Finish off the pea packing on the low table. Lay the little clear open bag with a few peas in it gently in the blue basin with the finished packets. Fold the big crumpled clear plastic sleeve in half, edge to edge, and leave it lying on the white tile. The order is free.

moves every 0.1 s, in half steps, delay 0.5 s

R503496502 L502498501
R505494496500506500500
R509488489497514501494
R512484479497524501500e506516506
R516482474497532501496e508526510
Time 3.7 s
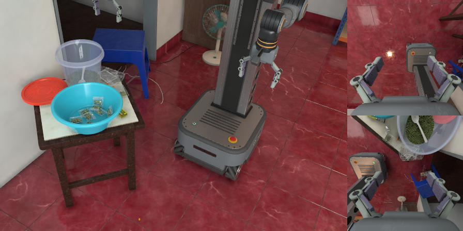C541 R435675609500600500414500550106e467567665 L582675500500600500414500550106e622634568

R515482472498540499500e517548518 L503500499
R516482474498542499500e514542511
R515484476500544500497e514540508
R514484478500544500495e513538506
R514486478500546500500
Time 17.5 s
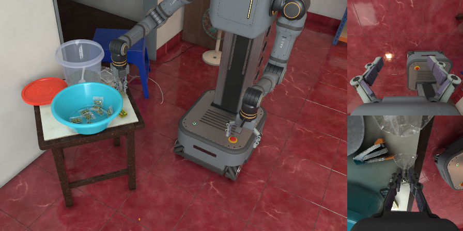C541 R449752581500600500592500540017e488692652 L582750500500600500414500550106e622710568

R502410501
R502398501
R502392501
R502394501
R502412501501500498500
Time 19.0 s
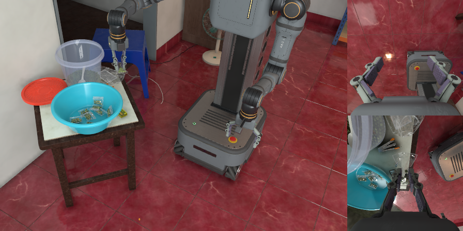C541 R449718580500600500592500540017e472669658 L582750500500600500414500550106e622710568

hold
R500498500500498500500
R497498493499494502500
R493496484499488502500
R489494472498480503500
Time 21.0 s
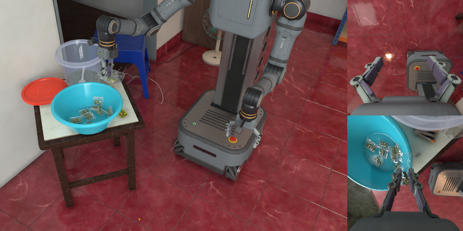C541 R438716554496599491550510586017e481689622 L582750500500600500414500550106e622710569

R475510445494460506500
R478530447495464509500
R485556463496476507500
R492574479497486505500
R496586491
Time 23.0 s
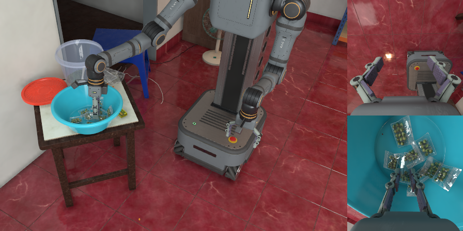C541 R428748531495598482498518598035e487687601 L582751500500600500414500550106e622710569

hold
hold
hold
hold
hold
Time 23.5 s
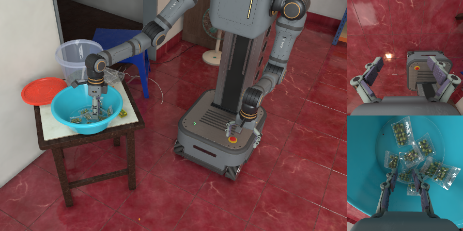C541 R428747531495598482498518598039e487687601 L582751500500600500414500550106e622710569

hold
hold
hold
hold
hold
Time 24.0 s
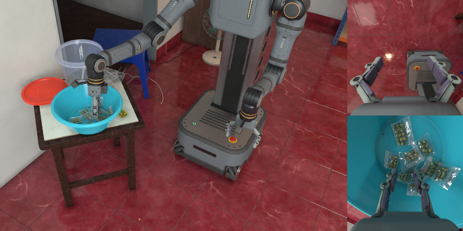C541 R428747531495598482498518598039e487687601 L582751500500600500414500550106e622710569

hold
hold
hold
hold
hold
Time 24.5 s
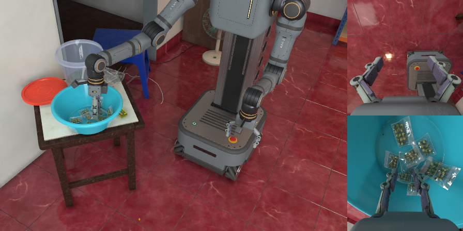C541 R428747531495598482498518598039e487687601 L582751500500600500414500550106e622710569

hold
hold
hold
hold
hold
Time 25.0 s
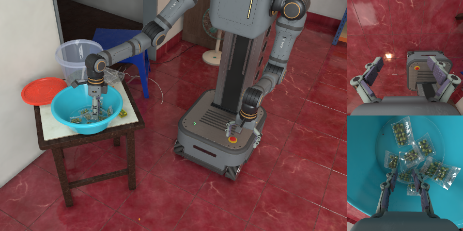C541 R428747531495598482498518598039e487687601 L582751500500600500414500550106e622710569

hold
hold
hold
hold
hold
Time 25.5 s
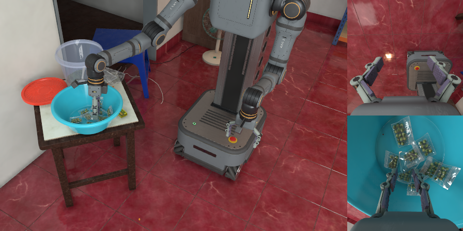C541 R428747531495598482498518598039e487687601 L582751500500600500414500550106e622710569

hold
hold
hold
hold
hold
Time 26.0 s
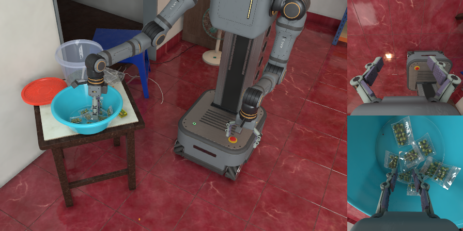C541 R428747531495598482498518598039e487687601 L582751500500600500414500550106e622710569

hold
hold
hold
hold
hold
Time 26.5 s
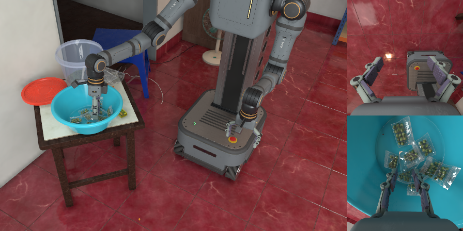C541 R428747531495598482498518598039e487687601 L582751500500600500414500550106e622710569

hold
hold
hold
hold
hold
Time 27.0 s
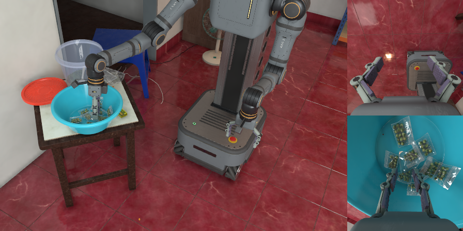C541 R428747531495598482498518598039e487687601 L582751500500600500414500550106e622710569

hold
hold
hold
hold
hold
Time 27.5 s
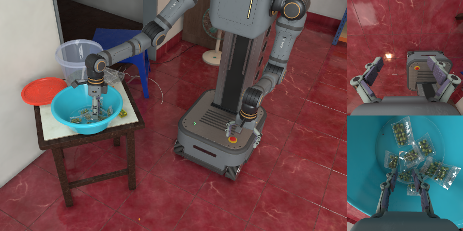C541 R428747531495598482498518598039e487687601 L582751500500600500414500550106e622710569

hold
hold
hold
hold
hold
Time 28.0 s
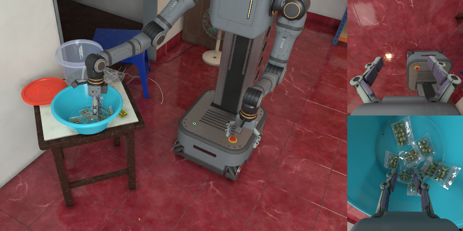C541 R428747531495598482498518598039e487687601 L582751500500600500414500550106e622710569

hold
R502482501
R502464501
R501438503
R502420504
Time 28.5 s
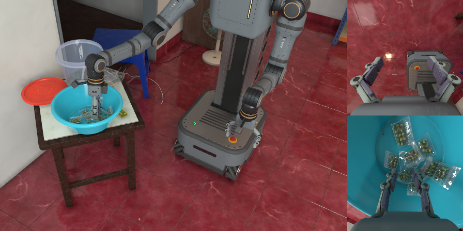C541 R428747531495598482498518598039e487687601 L582751500500600500414500550106e622710569

R501400505
R503388507
R503382507
R505390510499500502500
R512426533501494514500
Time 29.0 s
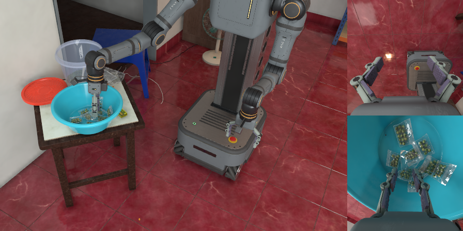C541 R428741532495598482498518598039e486687602 L582751500500600500414500550106e622710569

R526466561502486527500
R539498589507480535500
R548508606511476535503
R549510616517474534500
R549512619523474531500
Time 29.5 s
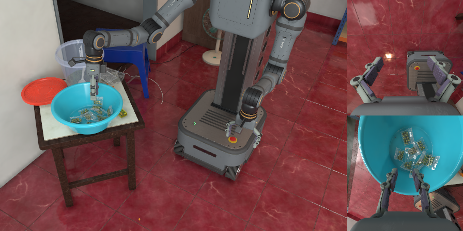C541 R429718533494598481498519598039e483685605 L582751500500600500414500550106e622710569

R547514620528474527500
R544516616532474524500
R539516613534474521500
R534516610534476521500
R526514603532482524500
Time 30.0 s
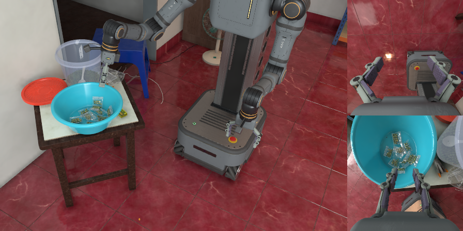C541 R436716551473595484481511598042e485693627 L582750500500600500414500550106e622710568

R522514595528488531500
R519512589522492537500
R515512587516494543503
R514512585512496545500
R512512584507500546500
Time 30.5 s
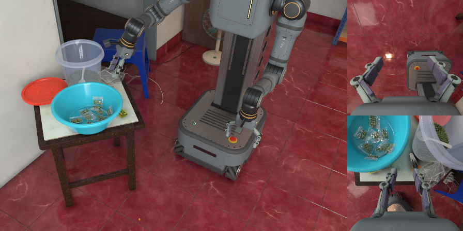C541 R445720578455589499462482591042e484684659 L582751500500600500414500550106e622710568

R508512582501506545500
R506514579493510542500
R502514574489516540500
R499512567486522538500
R497512563484524537500
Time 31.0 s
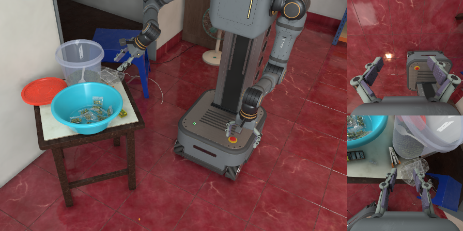C541 R448723597431572507466459585045e488675675 L582750500500600500414500550106e622710568

R494510560486524538500
R492512559492522540500
R491514558498516541500
R490514555507508542500
R489514549516500543500
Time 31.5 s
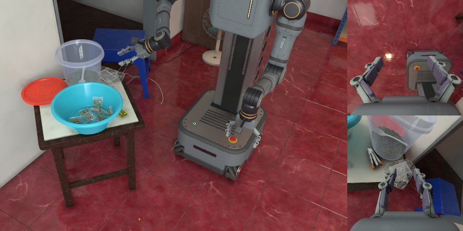C541 R448727613413548511489458590045e507680685 L582750500500600500414500550106e622710568

R487512544524492538500
R487512537529486534500
R489510533532482529500
R488510530531478526503
R490508529533476523503
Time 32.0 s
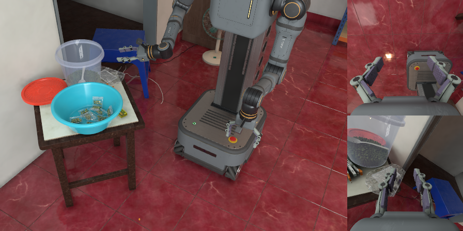C541 R446730625405521521512461591045e524687684 L582750500500600500414500550106e622710568

R489510526534474518503
R491510523535474516500
R490510520533472515500
R490510520534470514500
R490510520533470511500
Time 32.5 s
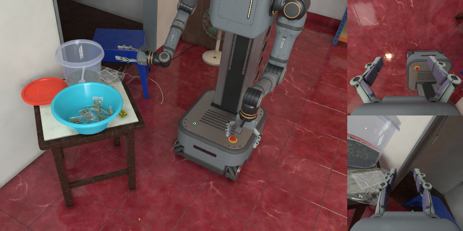C541 R443733633401493511513445583047e526686685 L582751500500600500414500550106e622710568

R490510520533470511500
R493510519534470509500
R491510518534470509500
R491512518534470506500
R491512518534470506500
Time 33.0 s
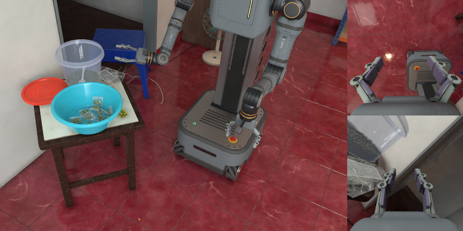C541 R441735637402482489506428570048e523683687 L582750500500600500414500550106e622710568

R491514518535468505500
R490514517535468505500
R490516517534468502500
R489516519534470502500
R488518521534470502500
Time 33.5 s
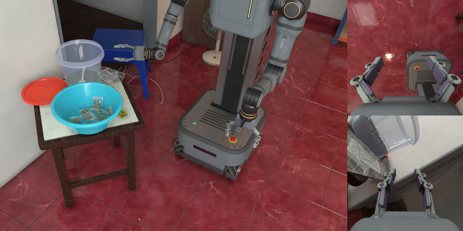C541 R438738641410482460496412547048e515676691 L582750500500600500414500550106e622710568

R483522520536470503500
R480528521536472503500
R472540518537474501500
R465550516534478502500
R460556504529486502500
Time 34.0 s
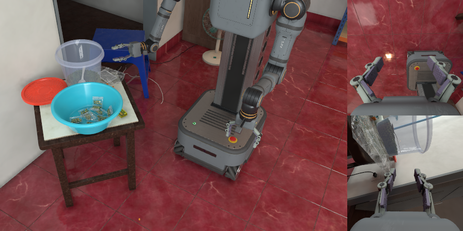C541 R435742645424493436491403521048e508671692 L582750500500600500414500550106e622710568

R460554492521494501500
R474538489
R486518492504502500500
hold
hold
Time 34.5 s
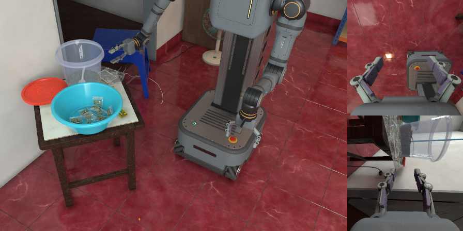C541 R430749649437509423491401496048e504672689 L582750500500600500414500550106e622710568

hold
hold
R502498501
hold
hold
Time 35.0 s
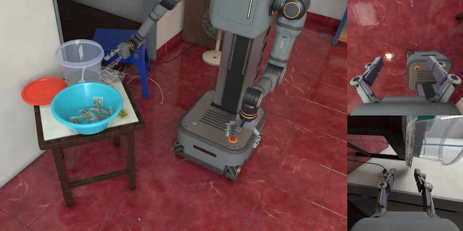C541 R425757647439516422492401486048e503680683 L582750500500600500414500550106e622710568

hold
hold
hold
hold
hold
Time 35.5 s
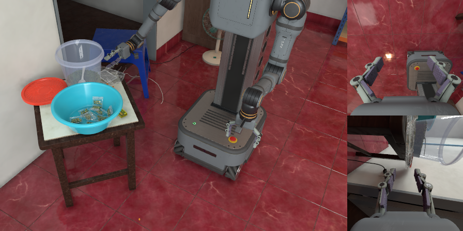C541 R425757648439516422492401486048e503680683 L582750500500600500414500550106e622710568

hold
hold
hold
hold
hold
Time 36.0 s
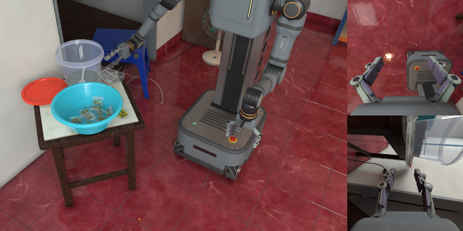C541 R425757648439516422492401486048e503680683 L582750500500600500414500550106e622710568

hold
hold
hold
hold
hold
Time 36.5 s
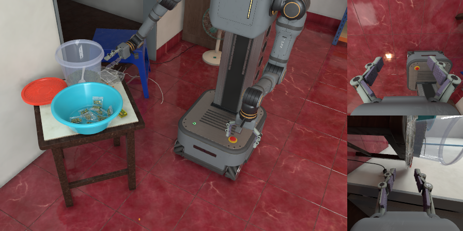C541 R425757648439516422492401486048e503680683 L582750500500600500414500550106e622710568

hold
hold
R491496488
R481494474
R467492459
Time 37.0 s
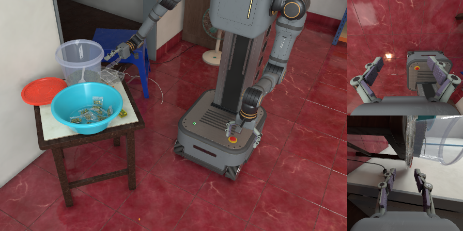C541 R425757648439516422492401486048e503680683 L582750500500600500414500550106e622710568

R461494453
R459494452
R461496453
R465496458
R472496465
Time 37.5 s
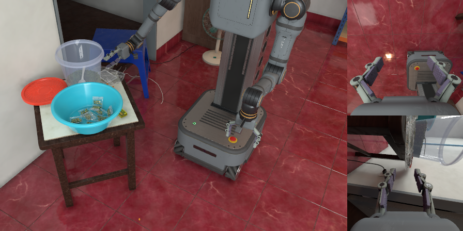C541 R424757646439516422492401487048e502680682 L582750500500600500414500550106e622710568

R483496478
hold
hold
R502498501500500500460
R502498501500500500460
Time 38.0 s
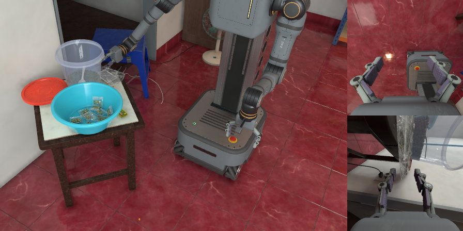C541 R414756635439515422492401487048e498683677 L582750500500600500414500550106e622710568

R502498501500500500460
hold
R502498501500500500461
hold
hold
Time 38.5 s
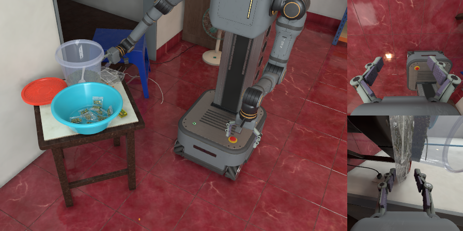C541 R413756633439516422492401486048e497683676 L582750500500600500414500550106e622710568

hold
hold
hold
R502496501
R502494501503500507500
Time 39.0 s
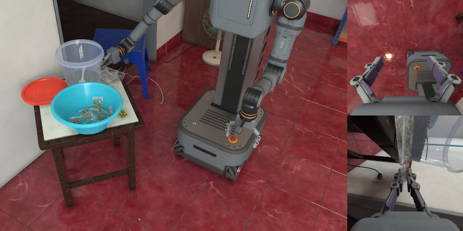C541 R413757633439516422492401486002e497683676 L582750500500600500414500550106e622710568

R503490499508500514500
R504486500512502523500
R505484499515502530500
R505482499517502534500
R505482499520500536500
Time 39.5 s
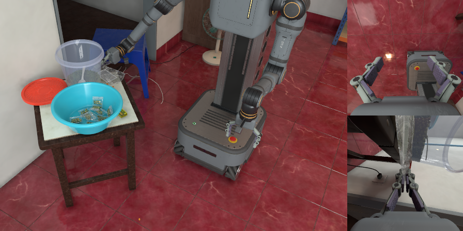C541 R413756633439516422492401486001e497683676 L582750500500600500414500550106e622710568

R505480499520502536500
R508480498519502538500
R510480499519502538500
R509480496521500539500
R509478496522500537500
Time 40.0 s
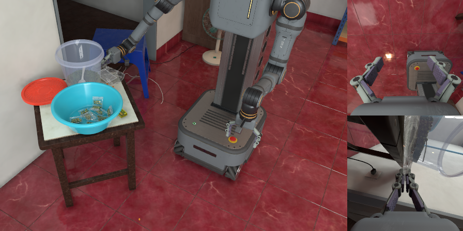C541 R413754632435511424510403477001e498682678 L582750500500600500414500550106e622710568

R509480496520500536500
R512480496520500536500
R512482496519500535500
R509484496517500529500
R507486497512500523500
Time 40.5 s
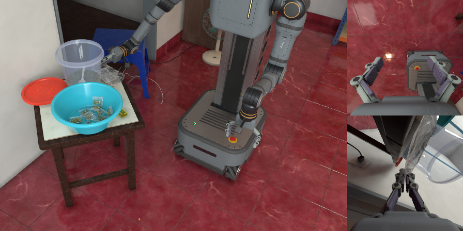C541 R415750632433505426536415462001e499681680 L582750500500600500414500550106e622710568

R505490499508500514500
hold
hold
hold
R503494499505500508500
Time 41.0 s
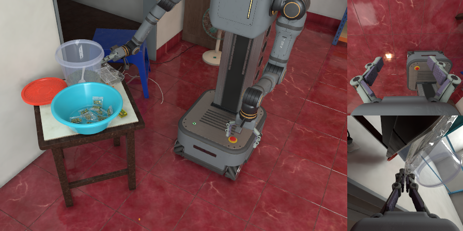C541 R417747631432498427555432451001e500681680 L582750500500600500414500550106e622710568

R507490497510500515500
R510484495515500525500
R513482494518500532500
R514480492520502536500
R516480493521502539500
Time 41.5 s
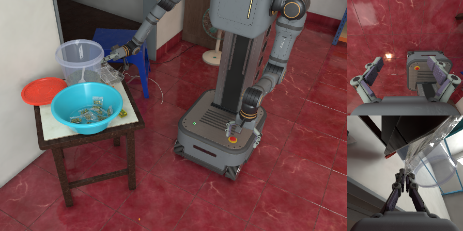C541 R417746631432497427558437449001e500680681 L582750500500600500414500550106e622710568

R517482492523500540500
R518482490524500541500
R518484490525500539500
R521482489524500538500
R521484489524500538500
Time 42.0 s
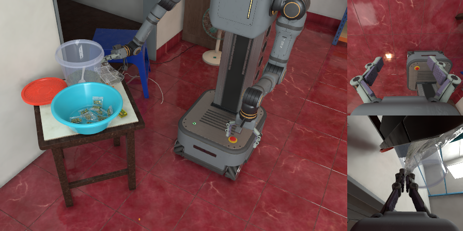C541 R419743630433491426570459441001e501680681 L582750500500600500414500550106e622710568

R521486489524500538500
R521488489524498538500
R523488488524498538500
R523490488525498539500
R523490486525498539500
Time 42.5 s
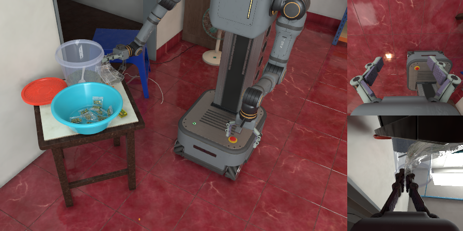C541 R423740627436486424577492437001e502680682 L582750500500600500414500550106e622710568

R522492487527498537500
R523492486527498537500
R522494487527498537500
R522494487527498537500
R522496487528498535500
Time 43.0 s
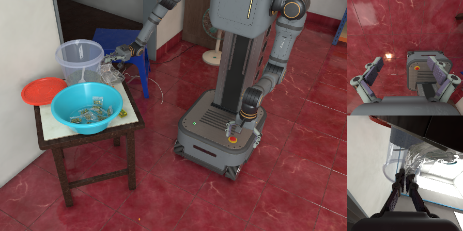C541 R428738625442482421575526439001e502679683 L582750500500600500414500550106e622710568

R523496486528498535500
R523496486528498535500
R524498484528496535500
R524500484528496535500
R524502484528496535500
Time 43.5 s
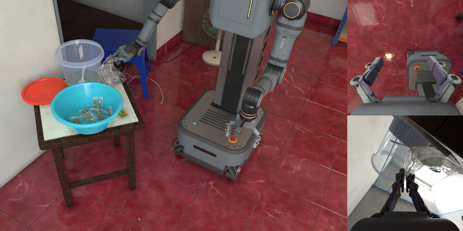C541 R432737622447483417564557448001e502678684 L582750500500600500414500550106e622710568

R525504485529498537500
R527506483529498537500
R527508483529498534500
R527510483527498533500
R523512486524498526500
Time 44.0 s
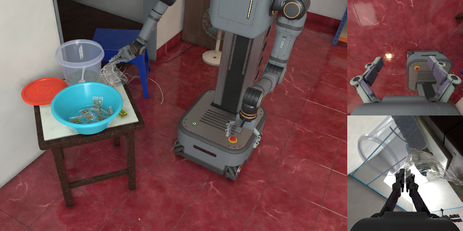C541 R437738618453488413546581464001e502675686 L582750500500600500414500550106e622710568

R522514487520498521500
hold
R508504495506500506500
hold
hold
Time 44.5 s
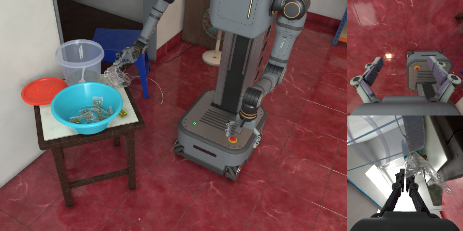C541 R442740615456494410523596483001e502673687 L582750500500600500414500550106e622710568

hold
hold
R494492506501500503500
R488486509502500504500
R478482517503500507500
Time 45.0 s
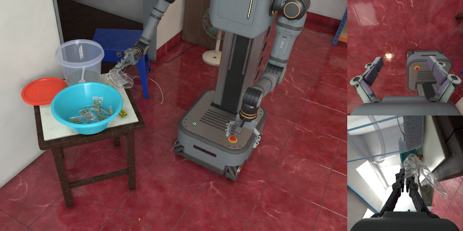C541 R444742614457497410518598488001e502673688 L582750500500600500414500550106e622710568

R471480520506500509500
R467480524507500511500
R461482525510500515500
R460486527510500515500
R461490525511500516500
R468494522510502515500
R475494518508502514500
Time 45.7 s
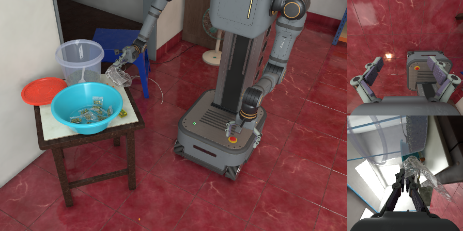C541 R440739617457498410514599491001e498668688 L582750500500600500414500550106e622710568

R486496512
R492496505
hold
hold
hold
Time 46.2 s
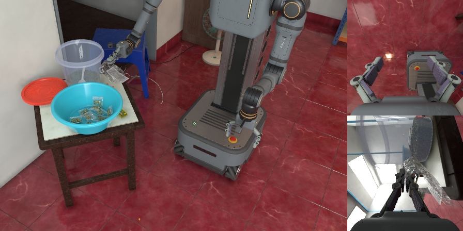C541 R431737622458500409503600499001e494666686 L582750500500600500414500550106e622710568

R499502502496500495500
R496506502493500489500
R492510505486502480500
R490514505482502475500
R489516507480502471500
R489516507480502471500
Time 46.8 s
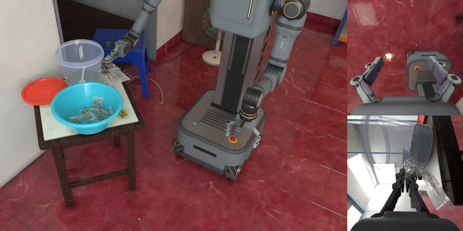C541 R430737623457500410501600500001e494667686 L582750500500600500414500550106e622710568

R489516507479502469500
R488514504479502469500
R488514504478504470500
R490514505478504470500
R490514505478504470500
